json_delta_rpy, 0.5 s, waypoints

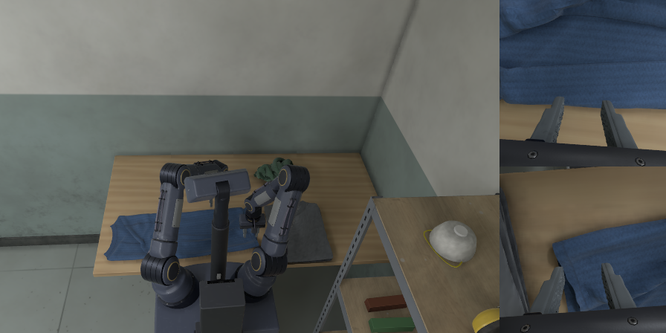R 329 -181 75, 0 0 -100, 0 100 0, 42. L 497 -39 102, -3 0 -100, 0 100 0, 42. Base. Camera -777 85 1603, 70 -14 -70, -13 -99 8

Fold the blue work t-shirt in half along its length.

{"right": {"position": {"x": -12.1, "y": -4.9, "z": -18.3}, "rotation": {"roll": -0.6, "pitch": 0.1, "yaw": 0.0}}, "left": {"position": {"x": 18.3, "y": -144.1, "z": -44.5}, "rotation": {"roll": -0.2, "pitch": -1.8, "yaw": 0.1}}}
